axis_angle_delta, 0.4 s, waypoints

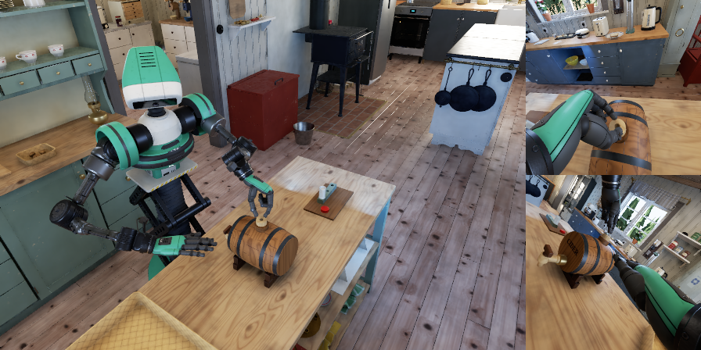R 545 -263 952, 33 35 -88, 61 63 48, 28, tips 55 104 74, 27 141 100, 5 153 102, -18 145 97, -40 123 85. L 651 -27 1049, 26 -37 -89, -82 -57 -1, 7, tips 15 -30 123, 16 -62 124, 6 -44 73, -10 -40 65, -21 -39 59. Base. Camera 1286 -674 1809, -58 60 -55, 74 67 -4

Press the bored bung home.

right position: 0.0 0.0 0.0; gripper: 2.8; thumb: 0.0 0.0 0.0; index: 0.0 0.2 -0.3; middle: 0.0 0.0 0.0; ring: 0.0 0.0 0.0; little: 0.0 0.0 0.0
left position: 0.0 0.1 -0.4; rotation: -0.84 -0.52 0.16 5.6; gripper: 0.5; thumb: 0.0 -0.2 0.1; index: -0.1 0.1 0.1; middle: 0.0 0.0 0.1; ring: 0.1 0.0 0.0; little: 0.1 0.0 0.1
base: 0.0 0.0 0.0
